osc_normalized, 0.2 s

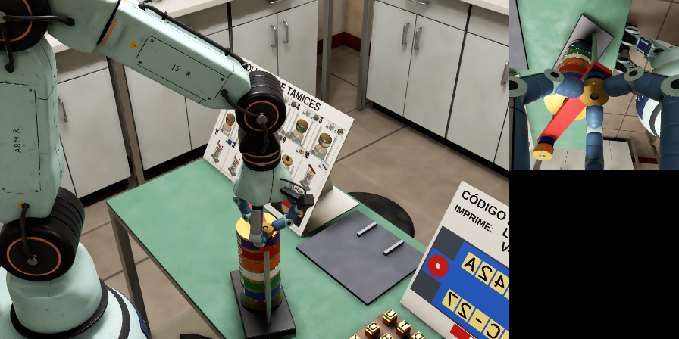R 301 -189 261, 0 -1 -100, -93 38 0, 21, tips 0 -19 131, 18 8 131, -14 9 131. Base. Camera -131 -763 922, 47 65 -59, 79 -61 -4

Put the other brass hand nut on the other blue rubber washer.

[-0.004, -0.013, -0.003, 0.001, 0.000, 0.165, 0.70, 0.000, -0.029, 0.010, 0.047, 0.022, 0.022, -0.037, 0.024, 0.021, 0.000, 0.000, 0.000]
